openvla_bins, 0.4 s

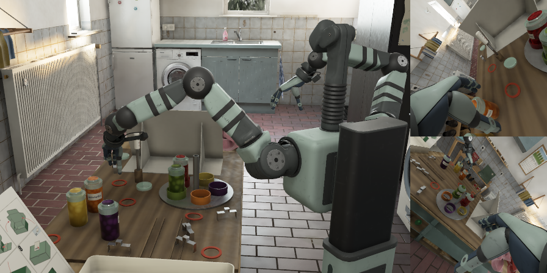R 298 -107 1567, 0 95 31, -97 -7 22, 81, tips 13 -10 103, 18 89 104, 3 90 105, -11 90 102. L -295 99 1418, 0 95 32, 45 29 -85, 74, tips 13 4 105, 20 -83 106, 6 -83 106, -8 -34 55. Base. Camera 720, 0 -95 -31

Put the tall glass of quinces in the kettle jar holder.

128 128 128 128 128 128 255 128 128 128 128 128 128 128 128 128 128 128 128 67 144 95 129 116 124 236 128 128 128 128 128 128 128 128 128 128 128 128 128 128 128
